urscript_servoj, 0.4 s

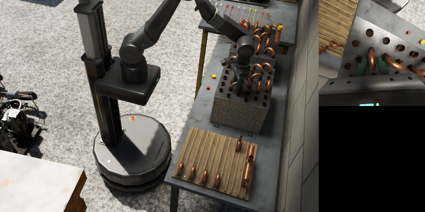R joints -11 43 80 0 57 -18, 597 40 228, 0 0 -100, -49 87 0, 30. Torso joints 492. Base. Camera 602 -1128 1254, -23 64 -73, 94 33 0
servoj([-0.1957, 0.7540, 1.3927, -0.0028, 0.9945, -0.3147])
rq_move(186)
set_torso([0.492])
set_base([0.000, 0.000, 0.0000])

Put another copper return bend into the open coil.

servoj([-0.1937, 0.7215, 1.3740, -0.0027, 1.0456, -0.3169])
set_base([0.000, 0.000, 0.0002])
